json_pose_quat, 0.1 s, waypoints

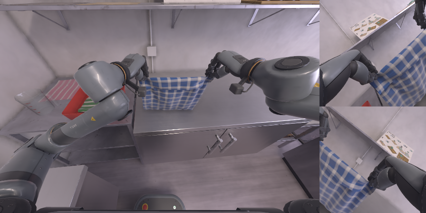R 519 -197 347, 58 17 -80, 76 23 60, 0, tips 13 38 124, 24 49 124, 6 51 124, -13 48 121. L 523 61 336, 58 -17 -80, -76 23 -60, 0, tips 16 -37 124, 24 -49 125, 6 -50 125, -13 -47 121. Base. Head 0 46. Camera 131 0 558, 70 0 -72, 0 -100 0
{"right": {"position": [0.519, -0.197, 0.347], "rotation": [0.191, 0.565, 0.761, 0.256], "gripper": 0.000, "thumb": [0.013, 0.038, 0.124], "index": [0.024, 0.049, 0.124], "middle": [0.006, 0.051, 0.124], "ring": [-0.013, 0.048, 0.121]}, "left": {"position": [0.523, 0.061, 0.336], "rotation": [0.192, -0.566, 0.761, -0.255], "gripper": 0.000, "thumb": [0.016, -0.037, 0.124], "index": [0.024, -0.049, 0.125], "middle": [0.006, -0.050, 0.125], "ring": [-0.013, -0.047, 0.121]}, "base": [0.000, 0.000, 0.000], "head": [0.002, 0.800]}

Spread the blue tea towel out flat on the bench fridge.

{"right": {"rotation": [0.188, 0.566, 0.761, 0.254], "thumb": [0.022, 0.075, 0.105], "index": [0.022, 0.030, 0.114], "middle": [0.006, 0.041, 0.119]}, "left": {"position": [0.523, 0.062, 0.336], "rotation": [0.192, -0.566, 0.761, -0.253], "thumb": [0.022, -0.073, 0.105], "index": [0.022, -0.027, 0.113], "middle": [0.006, -0.040, 0.119], "ring": [-0.013, -0.048, 0.121]}, "base": [-0.085, 0.000, 0.001], "head": [0.005, 0.799]}
